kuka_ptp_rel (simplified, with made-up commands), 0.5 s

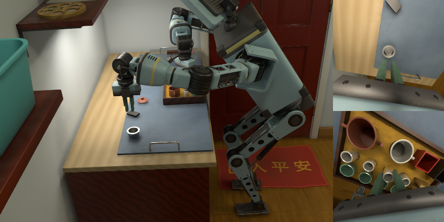R joints 139 10 -95 112 -76 83 60, 376 23 75, 0 0 -100, 64 -77 0, 27. L joints 139 47 -93 60 95 -103 -77, 616 435 156, 0 0 -100, -100 0 0, 13. Torso joints 312. Base. Camera 359 1755 931, 7 -85 -52, -100 -3 -7

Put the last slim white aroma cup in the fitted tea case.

R: PTP_REL {A1 -1.13, A2 -0.25, A3 -1.06, A4 0.39, A5 -1.55, A6 -0.91, A7 0.55}
R: GRIP(0.0)
